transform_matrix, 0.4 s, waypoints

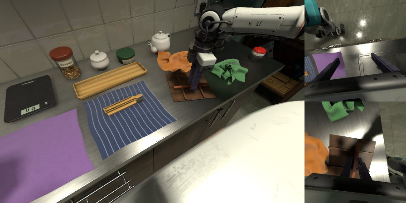R 417 -425 935, -1 0 -100, -91 41 0, 24. L 312 435 1160, 0 0 -100, 0 100 0, 128. Base. Head -32 50. Camera 135 -41 1347, 54 -34 -77, -53 -85 0
right matrix: -0.414 -0.910 -0.005 0.417 -0.910 0.414 0.000 -0.425 0.002 0.005 -1.000 0.935; gripper: 0.024
left matrix: -1.000 -0.001 0.000 0.312 -0.001 1.000 0.000 0.435 0.000 0.000 -1.000 1.160; gripper: 0.128
base: 0.000 0.000 0.000
head: -0.560 0.874

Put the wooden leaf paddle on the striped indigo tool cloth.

right matrix: -0.414 -0.910 -0.005 0.417 -0.910 0.414 0.000 -0.425 0.002 0.004 -1.000 0.935; gripper: 0.014
head: -0.558 0.873
